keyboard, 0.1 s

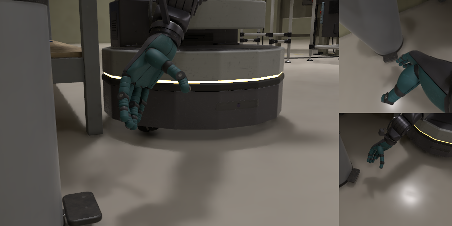R -26 117 595, 29 64 -71, -86 50 9, 93, tips 15 -10 122, 21 103 119, 4 105 123, -12 105 119, -29 101 98. Camera 304, 0 22 98, 100 1 0

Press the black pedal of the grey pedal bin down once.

esc
